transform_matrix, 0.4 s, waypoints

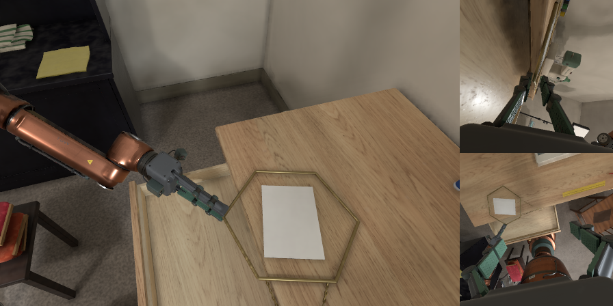R 584 -74 1291, 0 0 -100, 0 -100 0, 138. L 504 237 771, 65 -74 -17, 11 -12 99, 22. Camera 457 -33 1333, 17 59 -79, 96 -28 -1
right matrix: 1.000 -0.001 0.000 0.584 -0.001 -1.000 0.000 -0.074 0.000 0.000 -1.000 1.291; gripper: 0.138
left matrix: 0.751 0.114 0.650 0.504 0.660 -0.124 -0.741 0.237 -0.004 0.986 -0.169 0.771; gripper: 0.022

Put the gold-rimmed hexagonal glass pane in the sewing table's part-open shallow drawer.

right matrix: 1.000 -0.001 0.000 0.584 -0.001 -1.000 0.001 -0.074 0.000 -0.001 -1.000 1.291
left matrix: 0.746 0.123 0.655 0.518 0.666 -0.127 -0.735 0.221 -0.007 0.984 -0.177 0.767; gripper: 0.019
